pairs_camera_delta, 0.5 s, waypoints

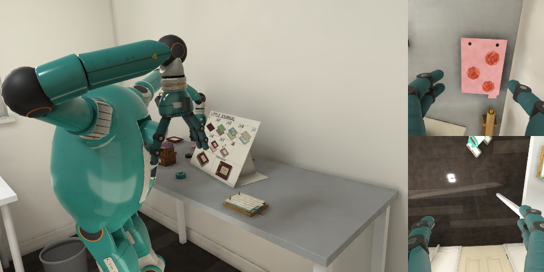R -59 36 766, 7 97 24, 74 -21 64, 126, tips 0 -75 146, 12 74 147, -12 74 147. L -21 9 1907, 2 98 21, 75 -16 64, 98, tips 0 58 145, 12 -57 147, -12 -57 147. Base. Camera 539, -6 -97 -24

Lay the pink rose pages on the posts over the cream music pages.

R: position x=+0 y=+0 z=+0 index index_x=+0 index_y=+0 index_z=+0 middle middle_x=+0 middle_y=+0 middle_z=+0 | L: position x=+3 y=+45 z=+25 rotation rx=+0.2 ry=+0.0 rz=-0.2 grip=+1 thumb thumb_x=+0 thumb_y=+0 thumb_z=+0 index index_x=+0 index_y=+0 index_z=+0 middle middle_x=+0 middle_y=+0 middle_z=+0 | base forward=+0 left=+0 turn_left=+0.0
